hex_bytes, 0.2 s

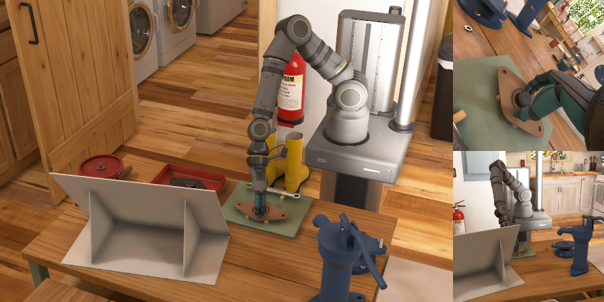R 79 993 1290, 0 100 0, -10 0 -100, 44, tips 12 11 104, 18 68 105, 3 67 105. Base. Camera 1035, -1 53 85, 100 2 0

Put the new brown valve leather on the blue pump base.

800800800800800800AD180087780080078980080078A800800800800
